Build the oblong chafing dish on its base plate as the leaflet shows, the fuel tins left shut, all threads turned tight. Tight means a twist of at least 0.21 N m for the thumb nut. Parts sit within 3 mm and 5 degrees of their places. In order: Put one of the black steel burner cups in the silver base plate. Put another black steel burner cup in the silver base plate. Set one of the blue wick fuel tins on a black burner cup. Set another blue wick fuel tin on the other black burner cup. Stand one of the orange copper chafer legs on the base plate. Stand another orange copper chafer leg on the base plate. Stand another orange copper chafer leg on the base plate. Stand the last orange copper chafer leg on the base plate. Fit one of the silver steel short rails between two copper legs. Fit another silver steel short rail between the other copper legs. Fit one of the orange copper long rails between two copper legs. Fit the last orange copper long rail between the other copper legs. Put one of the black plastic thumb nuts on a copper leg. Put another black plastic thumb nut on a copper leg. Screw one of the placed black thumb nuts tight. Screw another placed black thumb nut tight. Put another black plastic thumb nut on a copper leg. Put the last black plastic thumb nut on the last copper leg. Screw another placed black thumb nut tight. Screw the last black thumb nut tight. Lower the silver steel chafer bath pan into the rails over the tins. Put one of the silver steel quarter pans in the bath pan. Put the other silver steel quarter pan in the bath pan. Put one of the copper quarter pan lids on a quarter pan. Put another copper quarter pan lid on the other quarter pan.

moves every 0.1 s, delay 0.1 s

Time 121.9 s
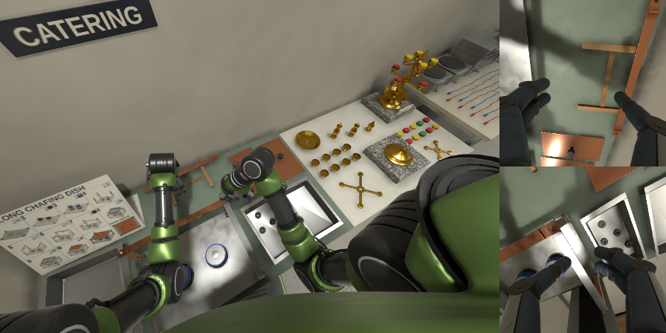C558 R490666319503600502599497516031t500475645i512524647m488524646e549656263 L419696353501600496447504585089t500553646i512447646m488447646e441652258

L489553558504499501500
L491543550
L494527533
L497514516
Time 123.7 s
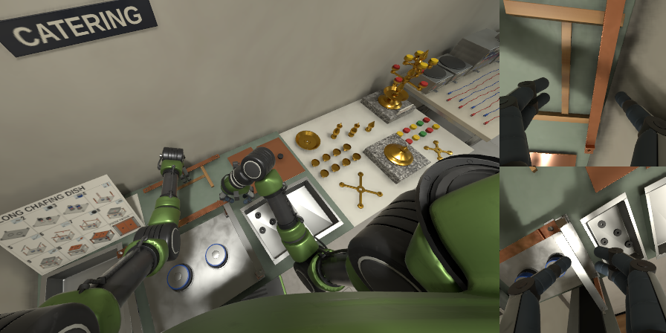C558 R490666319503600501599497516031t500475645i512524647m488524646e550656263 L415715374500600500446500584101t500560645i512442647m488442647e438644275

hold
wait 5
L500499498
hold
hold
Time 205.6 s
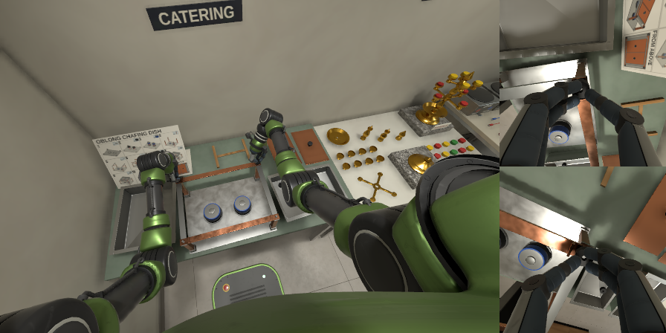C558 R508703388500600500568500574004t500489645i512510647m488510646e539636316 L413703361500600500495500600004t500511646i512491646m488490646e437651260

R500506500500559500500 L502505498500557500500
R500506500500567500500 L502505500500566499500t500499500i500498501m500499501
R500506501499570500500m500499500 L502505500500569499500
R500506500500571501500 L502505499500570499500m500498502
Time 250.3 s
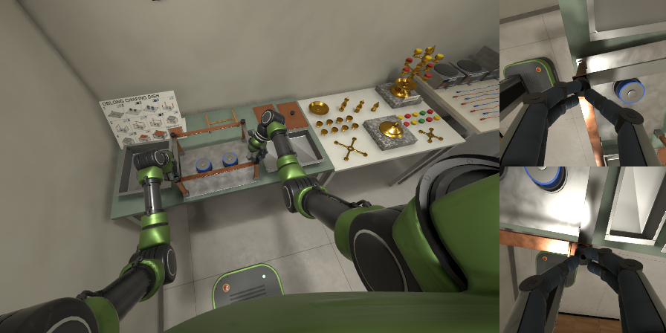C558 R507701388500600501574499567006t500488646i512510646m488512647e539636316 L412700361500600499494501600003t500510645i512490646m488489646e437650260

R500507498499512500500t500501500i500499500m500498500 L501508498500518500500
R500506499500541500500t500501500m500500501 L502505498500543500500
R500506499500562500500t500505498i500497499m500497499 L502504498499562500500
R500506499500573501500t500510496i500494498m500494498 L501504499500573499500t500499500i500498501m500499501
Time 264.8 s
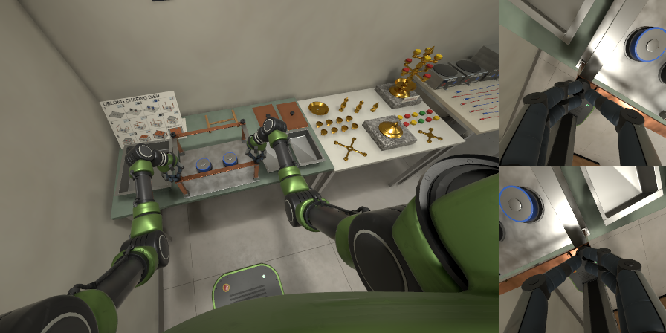C558 R506702390501600500596499472002t500490645i512509647m488510647e542647302 L412702362498600499587502550003t500512645i512491646m488492646e429644273

R500506500501568502500i500501500 L502504499500568497500t500499500
R499506500502545502500i500501500 L502504500500545497500m500495502
Rt500497501 Li500497502m500495503
Lm500494503
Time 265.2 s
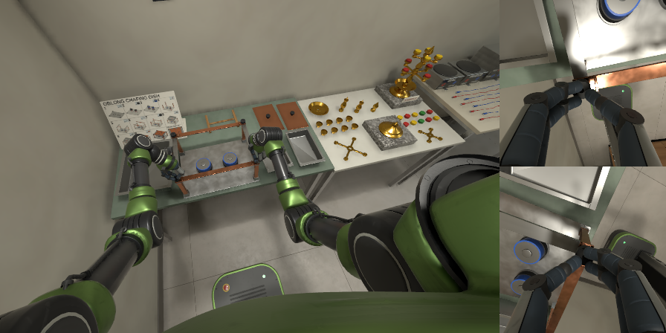C558 R506702391500600501564501423003t500490645i512510646m488510646e542650294 L412702361500600500600500493003t500512646i512491646m488492646e426638282

hold
Rm500501501 Li500496502m500494503
Rt500497502i500502501 Li500496502m500494503
R500505499 Lm500493503
R501501499t500496502 L501500500
R501498499499498500500 L502496500500498499500
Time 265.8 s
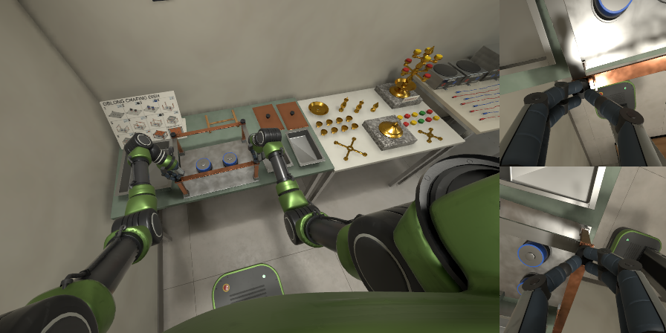C558 R506702390500600501563501422003t500490646i512510647m488509647e542650294 L412702361500600500600500491003t500511646i512491646m488491646e426637283

R500497499499480500500 L501495501500480500500i500496502m500493503
R500497498500457500500 L501496501500457500500m500494502
R500497497500438500500i500499500 L501497500500438500500i500501500
R500497497501427501500t500501499 L501498498501427499500i500502499m500499500
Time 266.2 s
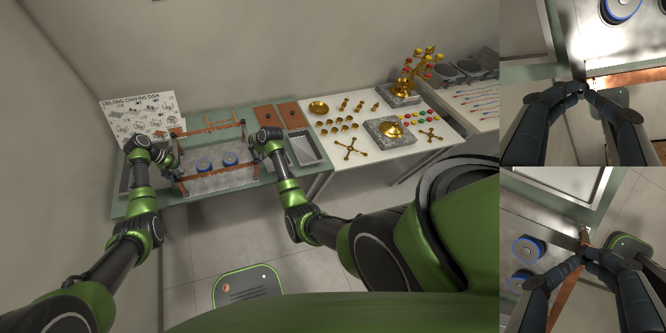C558 R507702388501600499581499442007t500487647i512511647m488510647e543648295 L412701360499600499598501519007t500511645i512487648m488486649e428642275

R499497498501422502500m500500499 L501498498501423499500m500503499
R499498499501421502500t500502499 L501498499501421499500i500502499m500505498
R499498499500422502500 L500498501501423499500
R500499499499425501500 L500499501502425500500
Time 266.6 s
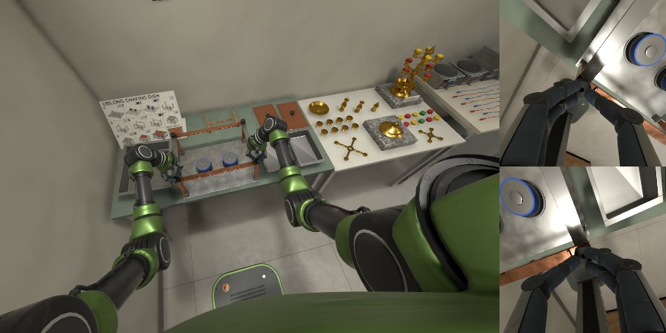C558 R507701389501600501597499523005t500488646i512510647m488510646e541641309 L412701361500600498550502587005t500511645i512489647m488488648e434649264

R499501498499440501500 L500502502502441500500
R499506497499463501500t500501500 L501507501503464500500
R500507497499497501500 L501509500502497500500
R501507498500530500500 L502507498501530500500
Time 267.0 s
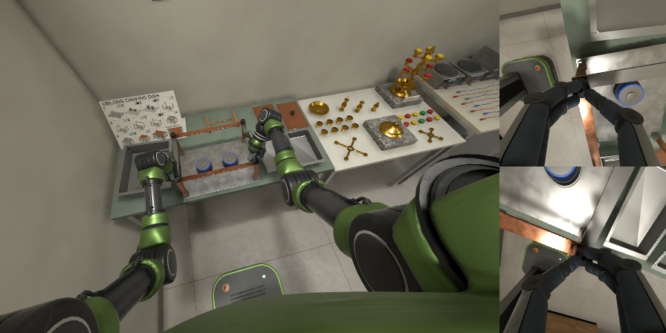C558 R507702388499600501567500574003t500490645i512510647m488510646e539635317 L412702361500600500493500600004t500511645i512490647m488490647e437651260

R501507499500555500500 L502507498500554500500
R500507501499570500500 L502506499500569500500
R500507501499577500500t500498501i500501500 L502506500500577499500i500498501
R500507501499580501500 L502506500500580499500
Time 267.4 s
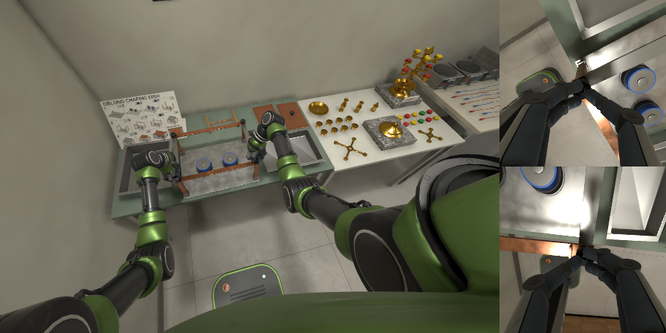C558 R506702390501600501598499518002t500491645i512509646m488510646e541642309 L412702362499600499555501583003t500512646i512491646m488492646e432648267

R500506500500580501500t500497501 L502506499500581498500
R501506500501580501500i500502500 L502505499500580498500m500497502
R500504500501570501500m500500501 L502503499500570497500i500498502
R500499500502547501500t500497502i500502501 L502498499500547497500
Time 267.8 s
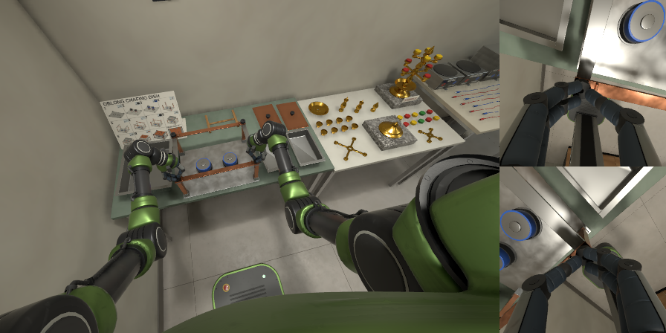C558 R507702390501600499583499444003t500490644i512509646m488510646e542649297 L412702362498600500598502522003t500512646i512491646m488492646e426640280

R499496500501516501500t500496502 L502495500500517497500i500497502m500496502
R499496499501480500500i500500501m500501501 L501495501500480498500
R499497498501452500500i500499500 L501495500500452499500
R500497497501434501500t500501500 L501496498500434500500m500500499
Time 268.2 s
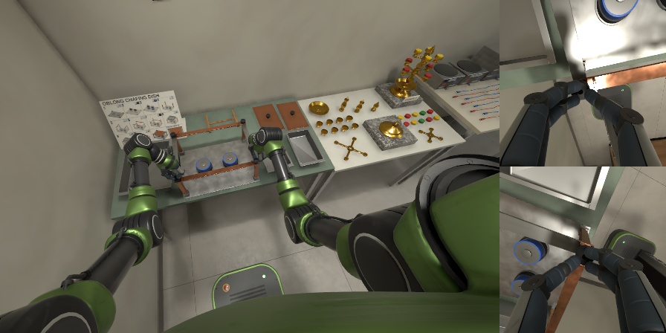C558 R507702388501600499580499441007t500487646i512511647m488510647e543649294 L412701360499600499599501517005t500511645i512489648m488488647e427641276

R500497497501425501500t500502499m500501500 L502497498501425500500i500501499m500501499
R500497498501422502500 L501498499501422499500m500502499
R500498499500421502500 L501499500501422499500
R499498499499423502500 L500499501501424499500
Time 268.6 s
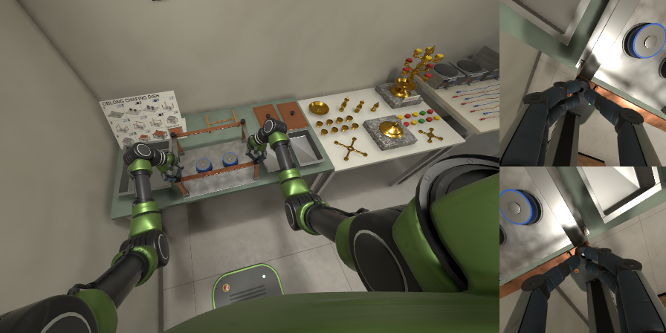C558 R507701389501600501598499521005t500488645i512510647m488510647e542643307 L412701361500600498552502585004t500511645i512490647m488490646e433648265

R499499499499429501500 L500500502502429500500
R499503498499449501500m500499500 L500504502502449500500
R499507497499475501500 L501508500502475500500
R500507497499511500500 L501507499501511500500
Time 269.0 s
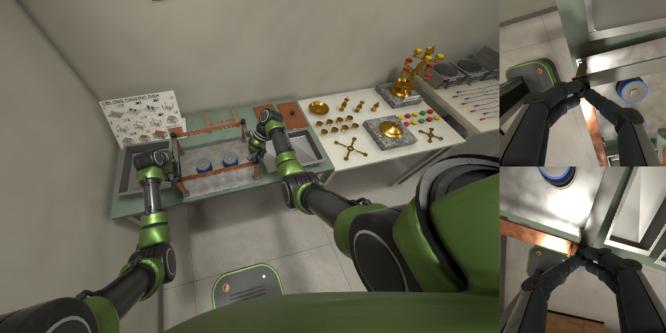C558 R507702388500600501568500573004t500489645i512510647m488510647e539635317 L412702361501600499495501600004t500511645i512490647m488490646e437650260

R500507498500541500500 L502506497500541500500
R500507499500562500500 L502506498500562500500
R500507500500573500500m500501500 L502505499500573500500m500498501
R500506500499578501500 L502505500501578499500m500497502
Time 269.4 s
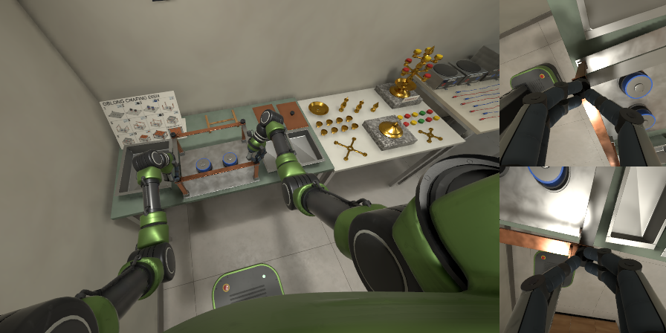C558 R506702390501600501592499540004t500489645i512510647m488509646e541641310 L412702362499600499535501594003t500511645i512491646m488492645e433649265

R500506500500580501500t500500501 L502505500501581498500i500499502
R500506500500580501500 L501505499501581498500m500496502
R500506500501579501500 L501505499500579497500
R499506500502561502500 L501505499500561497500
